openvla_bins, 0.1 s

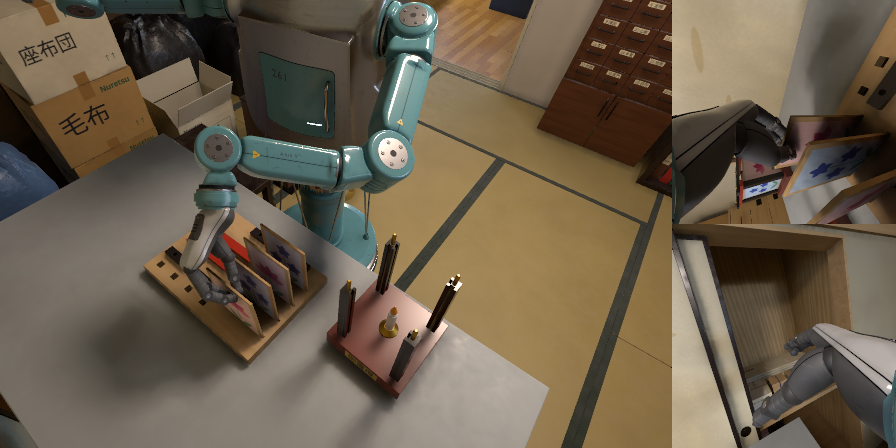R -513 -353 548, -15 96 -22, -92 -22 -32, 96, tips 15 -12 123, 21 106 124, 4 106 125. L -168 108 617, 44 80 41, 63 -60 49, 0, tips 15 -40 125, 24 -54 125, 6 -54 126. Base. Camera 690, 3 -64 -77

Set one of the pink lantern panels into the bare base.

128 128 128 128 128 128 255 128 128 128 128 128 128 128 128 128 128 125 124 128 128 128 0 128 128 128 128 128 128 128 128 128 128 128 128
